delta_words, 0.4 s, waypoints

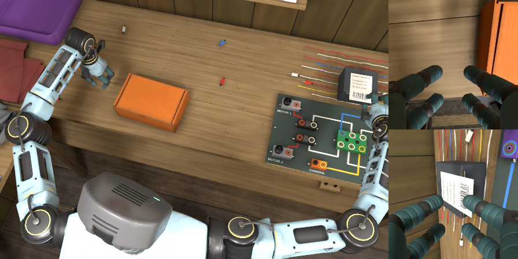R 552 1032 542, 20 57 80, -14 82 -56, 20, tips 19 -18 131, 19 18 131, -19 17 131, -19 -17 131. L -374 1043 659, 0 100 0, 94 0 -35, 22, tips 18 19 131, 19 -19 131, -19 -19 131, -19 19 131. Base. Camera 1181, -4 91 40, 100 4 0

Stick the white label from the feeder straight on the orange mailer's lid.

R left 7 down 57 away 21 tipaway 5 tipright 1 close 1t500501500i500500499m500500499r500500499 L right 1 close 1i500500500m500500500r500499500 B500499500
